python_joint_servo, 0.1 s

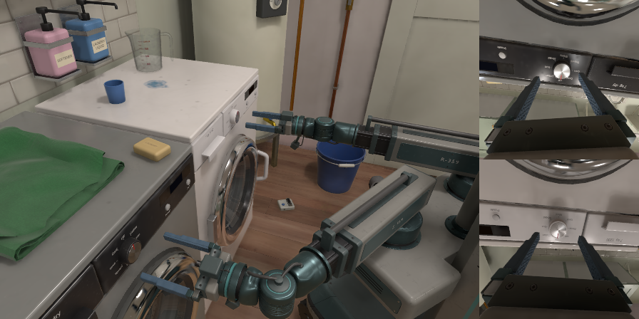R joints -40 29 29 90 -7 -90, 566 297 777, 69 72 0, -72 69 0, 80. L joints 102 13 14 -90 60 103, 134 748 777, 74 67 0, -66 72 -23, 80. Torso joints 288. Camera -332 817 1306, 74 -39 -56, -46 -89 1
right.servo_j([-0.696, 0.029, 0.029, 1.573, -0.114, -1.573])
right.gripper.move(0.080)
left.servo_j([1.787, 0.013, 0.014, -1.570, 1.048, 1.802])
left.gripper.move(0.080)
torso.move(0.288)

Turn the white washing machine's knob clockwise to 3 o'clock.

right.servo_j([-0.694, 0.029, 0.029, 1.567, -0.116, -1.567])
right.gripper.move(0.075)
left.servo_j([1.786, 0.013, 0.014, -1.572, 1.047, 1.803])
left.gripper.move(0.075)
